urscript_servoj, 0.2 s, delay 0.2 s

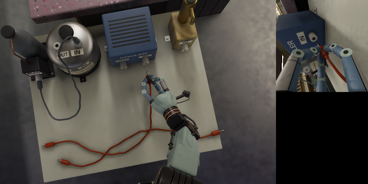R joints 32 50 105 -59 -60 -120, 582 -188 59, 86 30 -41, -51 52 -69, 12, tips 0 -12 146, 15 5 146, -14 5 146. Torso joints 251. Base. Camera 419 -118 1096, 12 -2 -99, -17 -99 0
servoj([0.5640, 0.8782, 1.8276, -1.0335, -1.0425, -2.0966])
rq_move(233)
set_thumb([0.000, -0.012, 0.146])
set_index([0.015, 0.005, 0.146])
set_middle([-0.014, 0.005, 0.146])
set_torso([0.251])
set_base([0.000, 0.000, 0.0000])

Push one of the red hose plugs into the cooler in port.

servoj([0.5603, 0.8804, 1.8006, -1.0557, -1.0250, -2.0658])
rq_move(255)
set_thumb([0.000, -0.004, 0.142])
set_index([-0.001, 0.000, 0.138])
set_middle([0.003, -0.001, 0.137])
set_base([0.000, 0.000, -0.0001])
